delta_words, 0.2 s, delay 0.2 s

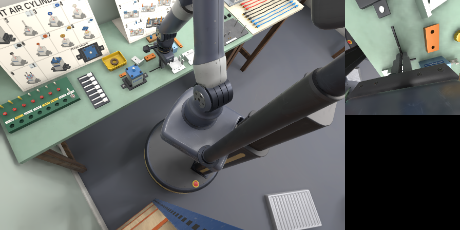R 50 796 619, 0 100 1, -58 -1 82, 6. Base. Camera 1608, 12 91 39, 99 -13 0

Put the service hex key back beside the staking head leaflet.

R up 4 tipaway 0 close 6 B500500500
